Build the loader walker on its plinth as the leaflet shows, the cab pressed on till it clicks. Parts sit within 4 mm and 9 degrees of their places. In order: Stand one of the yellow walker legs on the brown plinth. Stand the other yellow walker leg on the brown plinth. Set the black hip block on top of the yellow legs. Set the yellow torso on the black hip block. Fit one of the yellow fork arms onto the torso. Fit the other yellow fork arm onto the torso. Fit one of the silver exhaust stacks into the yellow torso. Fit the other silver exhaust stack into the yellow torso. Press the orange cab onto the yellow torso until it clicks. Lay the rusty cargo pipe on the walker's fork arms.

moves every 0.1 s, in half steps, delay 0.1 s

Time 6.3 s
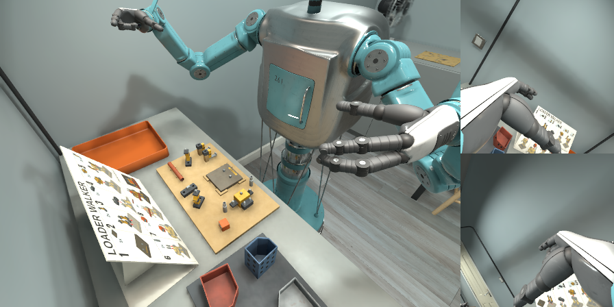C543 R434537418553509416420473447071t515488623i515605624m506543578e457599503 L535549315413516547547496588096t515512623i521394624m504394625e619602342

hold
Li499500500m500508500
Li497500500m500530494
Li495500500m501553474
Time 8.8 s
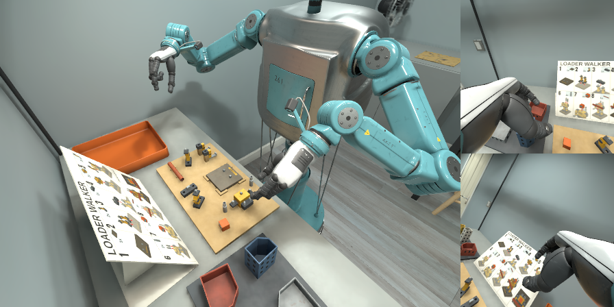C543 R442585416493585447463449422029t515516624i515577625m506544574e462598520 L508606334444581516533505594030t515484624i515422625m506456574e607604340

R517578495534486548500 L464572526499496484500
R519578494533484546500 L471560522504498486500
R518582492532482542500 L478548515504498492500
R518584492534482540500 L483536512503498497500
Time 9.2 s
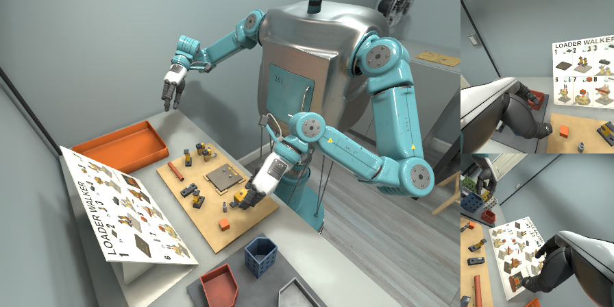C543 R445602416468589466489461408030t515516624i515578625m506544574e462599519 L502620339452586515531501595030t515484624i515422625m506456574e598610343

R519588494535480539500 L492520507
R517586495536482535500 L499506503500500500500
R515584495536486520500 L500500500
R513580494534490508500
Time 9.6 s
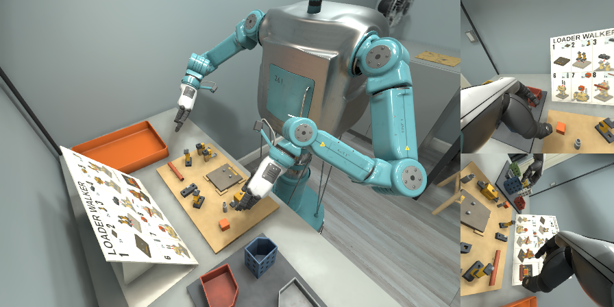C543 R447620415450585484508486401030t515516624i515578625m506544574e463603515 L501622340452587515530500595030t515484624i515422625m506456574e597612345

R509574495527494500500
R508568498516496499500
R506558500508498500500
R504544501
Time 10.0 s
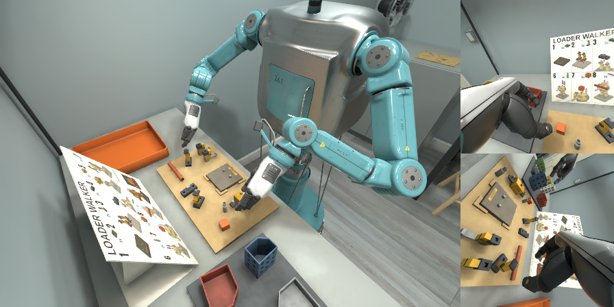C543 R449635415450586494512500401030t515516624i515578625m506544574e465607512 L501622340452587515530500595030t515484624i515422625m506456574e597612345

R502522499
hold
R500500500
hold
R498504501t500505500i500496500
R497518499t500510500i500491500
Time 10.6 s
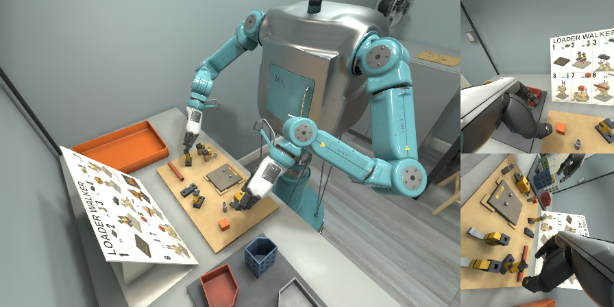C543 R449638415450587495511500401030t515516624i515578625m506544574e466608512 L501622340452587515530500595030t515484624i515422625m506456574e597612345

R499532498t500512500i500488500
R499534498497500499500t500512500i500488500
R500528500t500501500i500499500
R500518500t501506499i501494499m500500499
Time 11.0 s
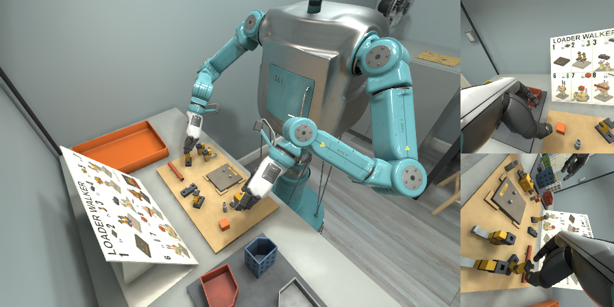C543 R449644415451587494511499401010t515529625i515565626m506544574e468610513 L501622339452587515530500595030t515484624i515422625m506456574e597612345

R502510499t501511497i501489497m500500497
R500504500t501516495i502484495
Rm500500497
Rm500500497
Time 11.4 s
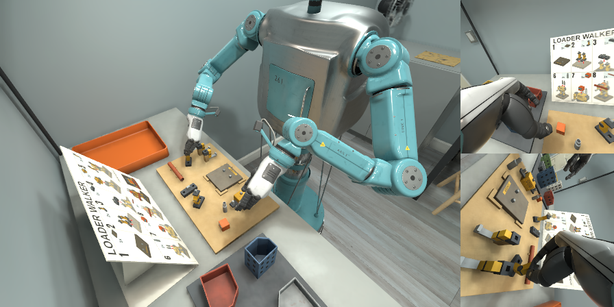C543 R449646415451587494511499401007t515531624i516563625m506544570e468610513 L501622339452587515530500595030t515484624i515422625m506456574e597612345

R500502500i502486496m500500497
Rm500500497
R502496499502498499500
R511476494502494499500m500500497
R520462490500484500500
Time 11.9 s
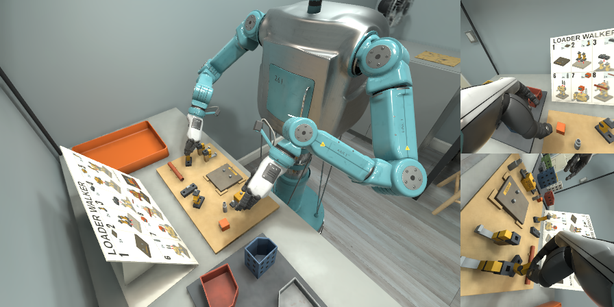C543 R451643414451587492515500401007t515531624i515563625m506544566e467609512 L501622339452587515530500595030t515484624i515422625m506456574e597612345

R527464485498464501500m500500497
R529478487500446500500
R529484487500438500500m500501498
R527488487500436500500
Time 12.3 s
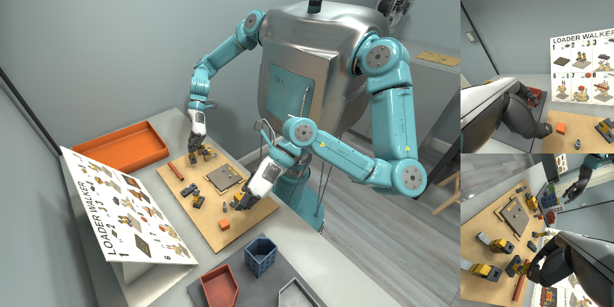C543 R456638411456587477546500411007t515531624i515563625m506544564e462603513 L501622340452587515530500595030t515484624i515422625m506456574e597612345

R526492488500436500500
R525492486499434498500
R525494486499434498500
R525494486500434500500
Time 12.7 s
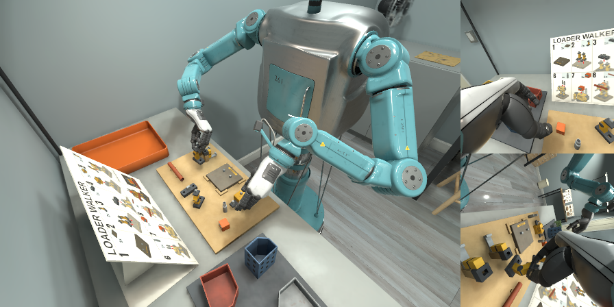C543 R462637407471587459582500442008t515531624i515563625m506545563e457597509 L501622340452587515530500595030t515484624i515422625m506456574e597612345

R527494485500434500500
R527494485500434500500
R524494484500434500500
R524496484498434501500
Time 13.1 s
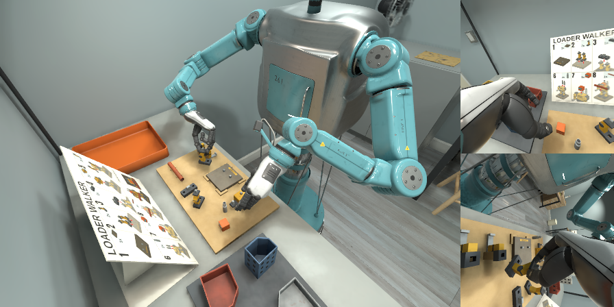C543 R469636404494587451599500487008t515531624i515563625m506545563e456596497 L501622340452587515530500595030t515484624i515422625m506456574e597612345

R526496481500434500500
R526498481500436500500
R524498482500438500500
R524498482501442502500
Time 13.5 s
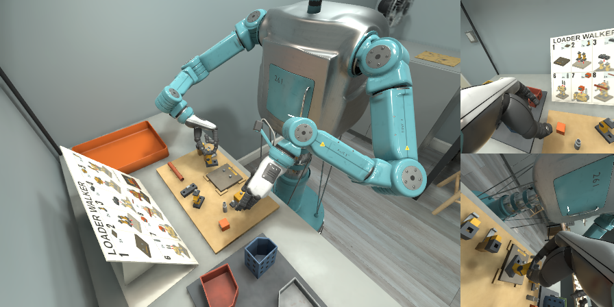C543 R475635400520586454592499539008t515531624i515563625m506545563e456595480 L501622339452587515530500595030t515484624i515422625m506456574e597612345

R526500481501450502500
R528506481500462500500
R526516483500478500500
R520522490501490502500
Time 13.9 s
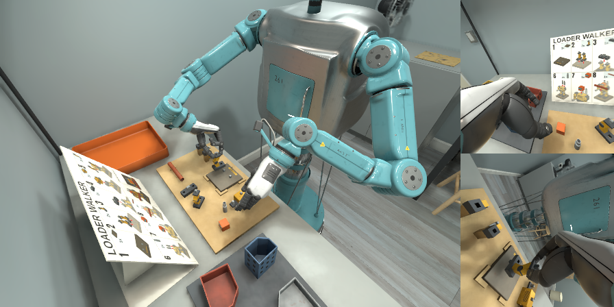C543 R481637396530586460580500560008t515531624i515563625m506545563e460593467 L501622339452587515530500595030t515484624i515422625m506456574e597612345

R509514495
hold
R500500500
hold
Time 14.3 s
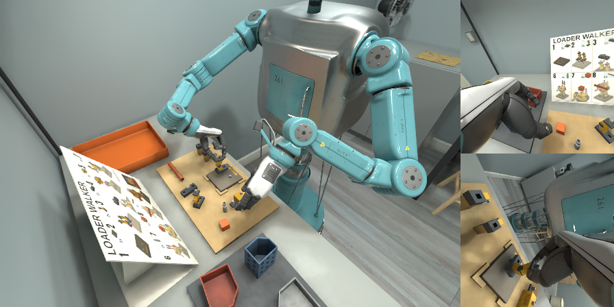C543 R482638396530587460580500560008t515531624i515563625m506545563e461594466 L501622340452587515530500595030t515484624i515422625m506456574e597612345

hold
hold
R497502499501500496500
R494506500502500493500
R494508500502500493500
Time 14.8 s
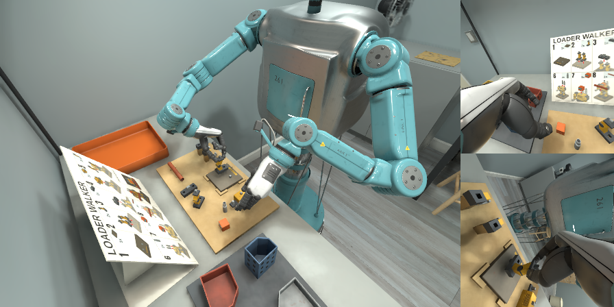C543 R482639396532586461580498560008t515531624i515563625m506545563e461594465 L501622340452587515530500595030t515484624i515422625m506456574e597612345

R497510499
R500510500t502513496i503485495m500500499
R500512500
R500512500
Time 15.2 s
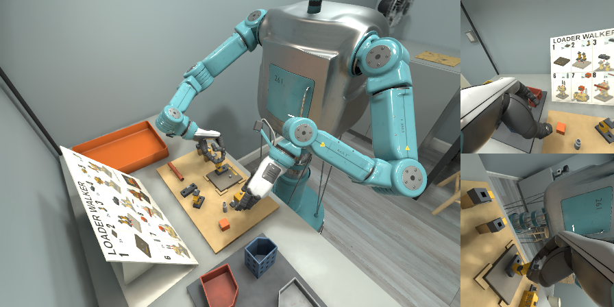C543 R481641396534586461580496560008t515531624i517563625m506545563e462595465 L501622340452587515530500595030t515484624i515422625m506456574e597612345

R500510500
R500506500
hold
hold
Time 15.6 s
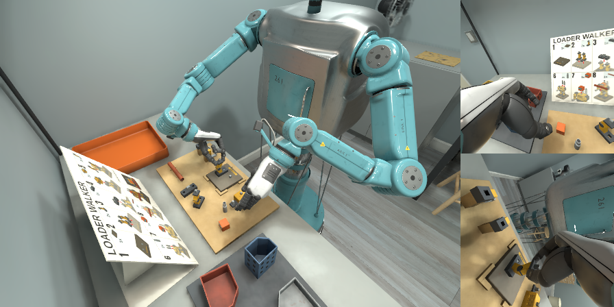C543 R481642396534586461580496560008t515531624i517563625m506545562e462595465 L501622340452587515530500595030t515484624i515422625m506456574e597612345

Rt501509498i501490497
Rt500502500i500498500 L496502501
Rt500499500i500501500 L476508516
R498500501t500499500i500501500 L449514533
R498496501t500498500i500502500 L425520549e422518527
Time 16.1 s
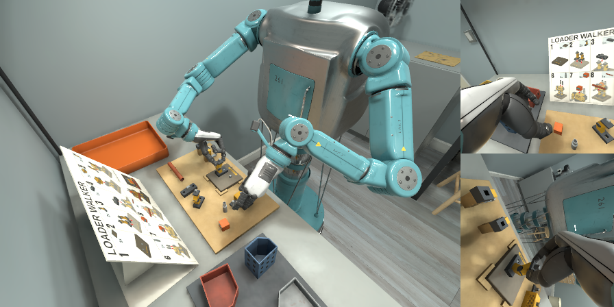C543 R481642396534586461580496560011t515529624i516564625m506545562e462595465 L495624343452587515530500595030t515484624i515422625m506456574e591614347

R498488501t500498500i500502500 L408526560e408516535
R493470504t500493500i500507500m500499503 L403530564e407514544
R483456514t501488500i500512500m500499506 L405532564500502500500e413510549
R460454532t500489500i499511500 L416532558e426506546
